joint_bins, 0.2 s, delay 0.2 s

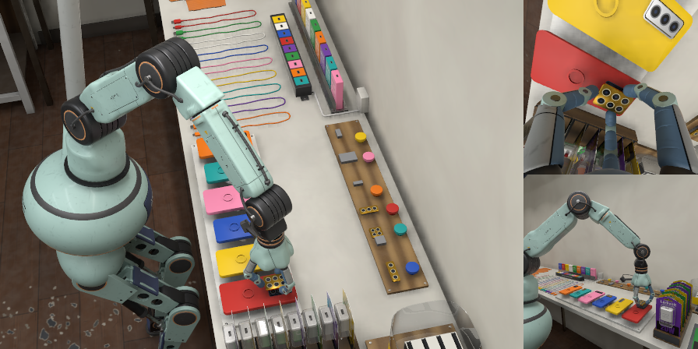R joints 50 36 92 10 46 -57, 327 -422 74, 0 0 -100, 100 1 0, 43, tips 0 -29 146, 26 15 146, -25 15 146. Torso joints 243. Base. Camera 210 -1424 1458, 8 69 -72, 98 -17 -6

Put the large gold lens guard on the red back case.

128 130 125 128 130 128 50 128 128 128 128 128 128 128 128 128 128 128 128 128
